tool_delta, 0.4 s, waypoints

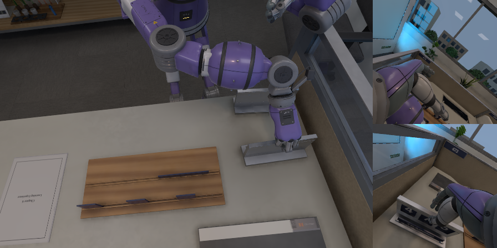R 255 606 263, 13 99 2, 11 0 -99, 21, tips 15 30 125, 24 64 126, 6 66 127, -10 40 66. L 92 223 385, -75 34 -57, -62 -7 78, 96, tips 15 12 123, 21 -106 124, 4 -106 125, -13 -107 122. Base. Camera 729, -6 88 47, 100 7 0

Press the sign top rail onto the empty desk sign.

R499500515500509500487t500506500i500494500m500491499r500500500 L500500500 B500500500
